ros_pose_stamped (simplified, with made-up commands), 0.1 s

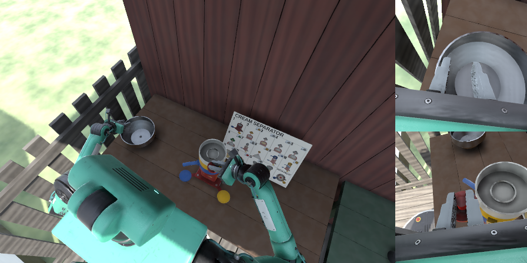R 408 -45 368, 4 81 -58, 100 -5 0, 15. L 477 573 145, 74 8 -66, 11 -99 0, 32. Base. Camera 66 -189 1227, 45 28 -85, 51 -86 -2
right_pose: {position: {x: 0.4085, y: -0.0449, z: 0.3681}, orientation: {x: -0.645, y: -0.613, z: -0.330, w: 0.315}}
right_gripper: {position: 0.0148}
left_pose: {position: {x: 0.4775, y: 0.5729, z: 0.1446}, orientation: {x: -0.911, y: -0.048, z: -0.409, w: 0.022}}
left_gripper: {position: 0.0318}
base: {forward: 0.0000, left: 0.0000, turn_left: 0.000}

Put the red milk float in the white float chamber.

right_pose: {position: {x: 0.4473, y: -0.0239, z: 0.3594}, orientation: {x: -0.648, y: -0.608, z: -0.335, w: 0.313}}
right_gripper: {position: 0.0000}
left_pose: {position: {x: 0.4631, y: 0.5999, z: 0.1380}, orientation: {x: -0.910, y: -0.074, z: -0.407, w: 0.036}}
base: {forward: 0.0000, left: -0.0002, turn_left: 0.000}
